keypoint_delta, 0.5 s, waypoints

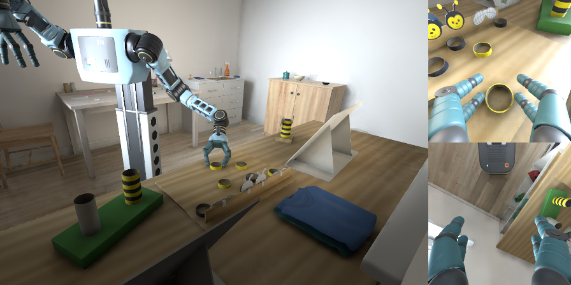R -598 53 713, 0 100 0, 95 0 -32, 112, tips 19 -66 131, 19 66 131, -19 66 131, -19 -66 131. L 20 442 843, -10 61 -78, -99 0 13, 53, tips 19 35 131, 19 -34 131, -19 -34 131, -19 34 131. Base. Camera 478, 1 39 92, 100 -3 0

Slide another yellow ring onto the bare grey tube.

R500500500499500501499500500 L500502499507501500492501502t500496500i500505500m500505500r500495500
